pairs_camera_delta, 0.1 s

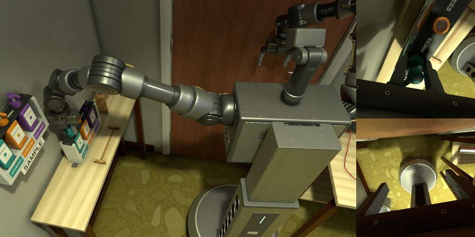R 446 -263 1302, -3 64 77, 100 4 1, 110. L -452 56 1152, -3 64 77, 99 -6 8, 31. Base. Camera 1107, 3 -64 -77

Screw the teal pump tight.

R: position x=+0 y=+0 z=+0 | L: position x=+0 y=+1 z=-1 rotation rx=-0.5 ry=+11.5 rz=+14.5 grip=-30 | base forward=+0 left=+0 turn_left=+0.0
